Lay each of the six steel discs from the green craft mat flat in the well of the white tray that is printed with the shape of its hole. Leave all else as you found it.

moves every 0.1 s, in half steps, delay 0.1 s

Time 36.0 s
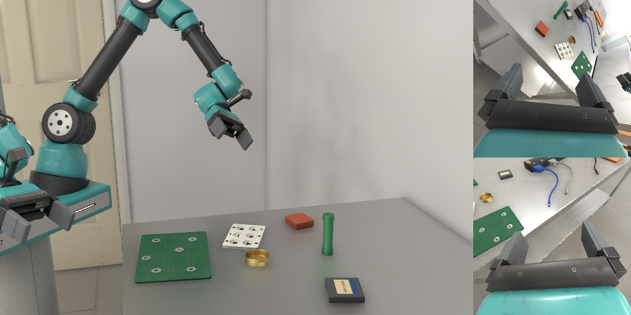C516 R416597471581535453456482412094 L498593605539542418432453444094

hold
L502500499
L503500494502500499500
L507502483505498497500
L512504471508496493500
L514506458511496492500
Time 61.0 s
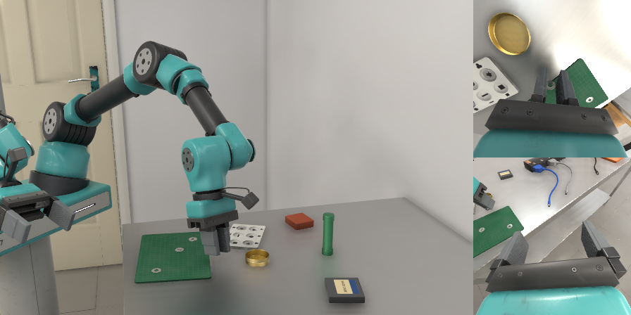C516 R416598471581535453456482412094 L491624502513596476429493430018

L552476574505496497500
L558486582505496497500
L554498580504496495500
L549504569504496495500
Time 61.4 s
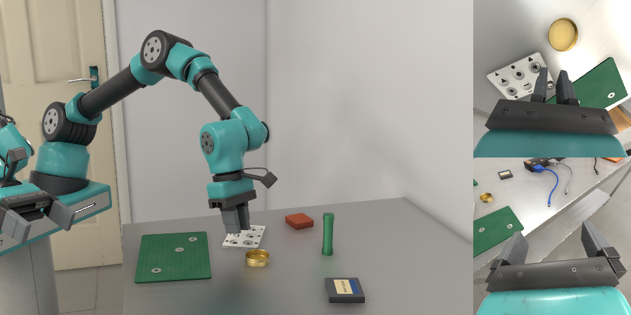C516 R416598471581535453456482412094 L503621519517596480431497428018

L538510554505496497500
L527512538
L515512524502498499500
L509510516
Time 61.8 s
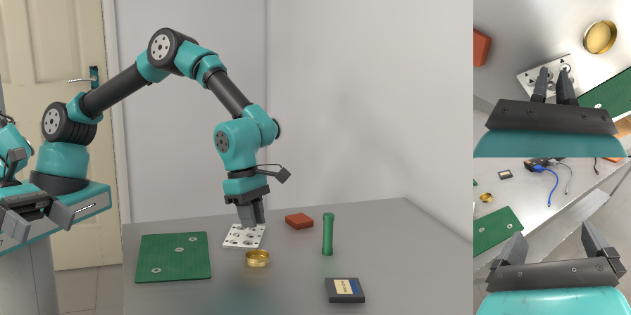C516 R416598471581535453456482412094 L509623528519597482432500426018

L504508507502500499500
hold
hold
hold
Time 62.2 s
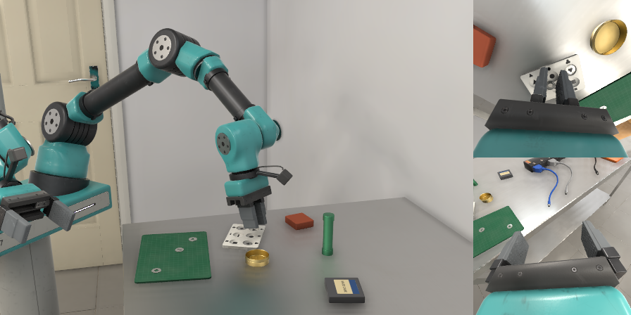C516 R416598471581535453456482412094 L510624529519597483432500426018

hold
L501506497
L503512494
L503516494
L502516495
L502514495
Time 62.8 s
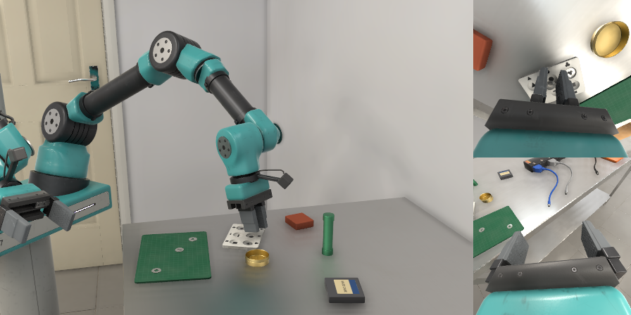C516 R416598471581535453456482412094 L510627528519597483432500426018

L501510497
L500506500
L500504500500500500507
hold
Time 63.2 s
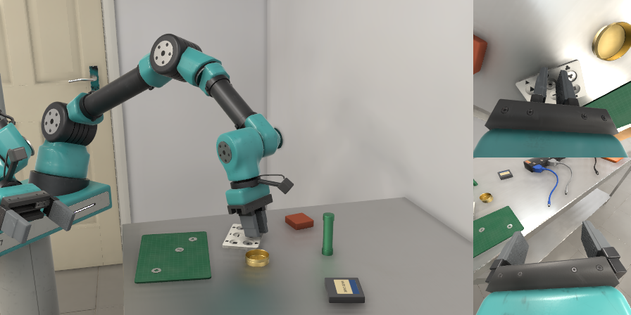C516 R416598471581535453456482412094 L510629527519597483432500426019

hold
hold
hold
hold
L499496498
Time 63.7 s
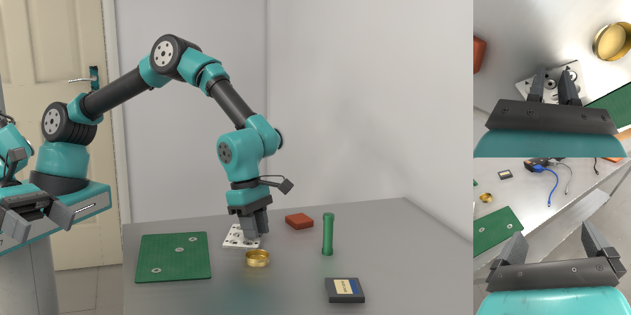C516 R416598471581535453456482412094 L510629527519597483432500426025

L496488497
L487480489500502500500
L475474479500506500500
L456476465500510500500
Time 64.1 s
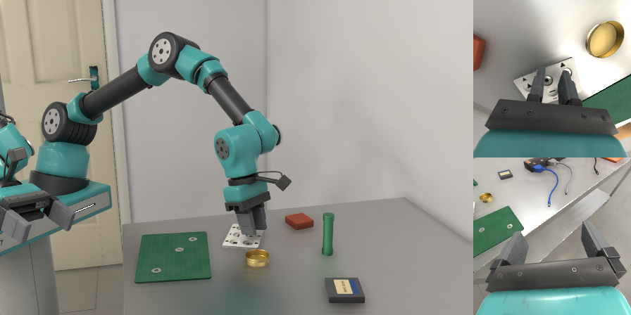C516 R416598471581535453456482412094 L507625525519597483431500428025

L440480453500514500500
L427488441500516500500
L422494435498518501500
L417502431498520501500
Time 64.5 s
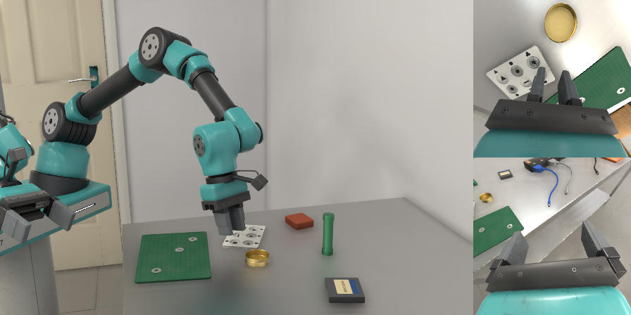C516 R416598471581535453456482412094 L492622512516597480423500436025

L418506433500520500500
L418510433500518500500
L419512435500518500500
L425516441500518500500
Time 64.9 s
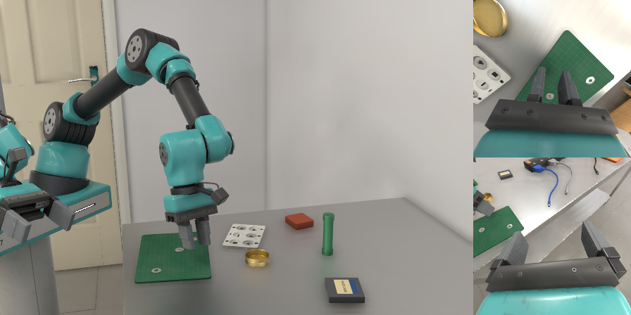C516 R416598471581535453456482412094 L474624498513597478414500448025

L438516449500514500500
L451516460498510501500
L461514471498508501500
L477512483
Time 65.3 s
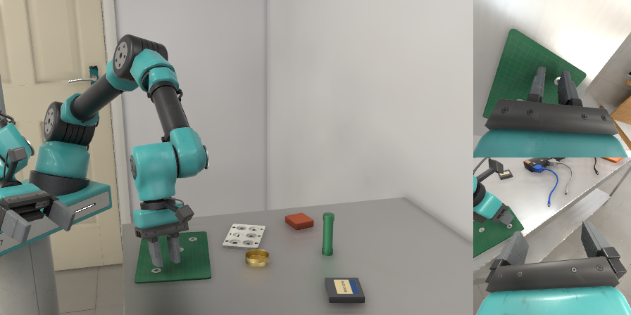C516 R416598471581535453456482412094 L462627489511597477410500456025

L487510489500502500500
L494504494
hold
hold
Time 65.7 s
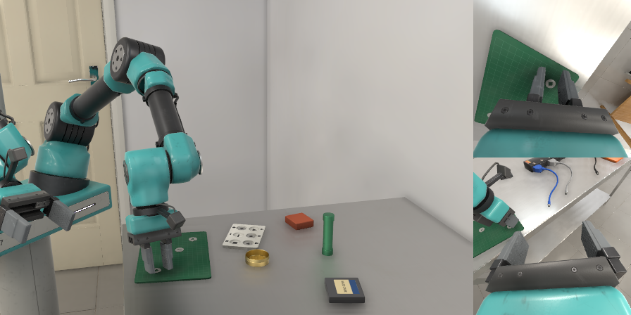C516 R416598471581535453456482412094 L461629487511597477410500457025

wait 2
L498506501
L497510499500502500500
L497508499
L500504500
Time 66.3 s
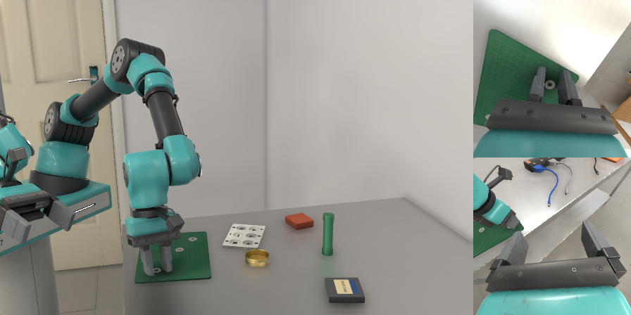C516 R416598471581535453456482412094 L460630487511597476409500458025

L500502500
L500502500500500500491
hold
hold
hold
